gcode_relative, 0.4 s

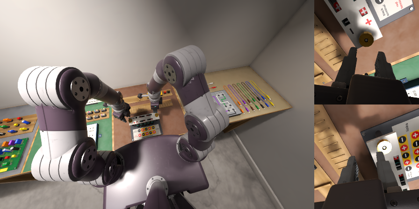R 357 -78 122, -1 0 -100, -98 18 1, 33. L 330 121 123, -1 0 -100, -79 62 1, 33. Base. Camera 7 -15 754, 51 -11 -85, -22 -98 0

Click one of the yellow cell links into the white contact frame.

T1 G91 G1 X58.1 Y6.8 Z-9.4 A0.5 B-0.1 C33.3 S32.8
T2 G91 G1 X17.8 Y31.1 Z4.1 A0.0 B0.0 C33.5 S33.3
